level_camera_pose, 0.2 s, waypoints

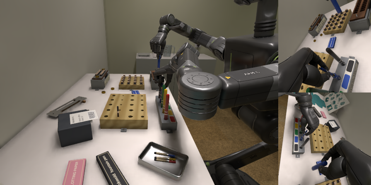R 119 161 935, 0 100 0, -57 0 -82, 2, tips 15 35 124, 16 59 126, 6 45 63, -10 43 56, -22 42 51. L 118 283 745, -7 100 7, 74 10 -67, 0, tips 16 -37 124, 17 -55 126, 7 -45 63, -10 -43 56, -22 -42 51. Base. Camera 402, 0 39 92, 100 -1 0
R530540484500600500443500418002t500500500i500500500m500500500r500500500l500500500 L529571436493600507574510433000t500500500i500500500m500500500r500500500l500500500 B500500500

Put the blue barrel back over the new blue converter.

R530540484500600500443500418000t501512497i502489497 L529571436493600506574510433005t501504500i500494500m500501501r500501501l500501502
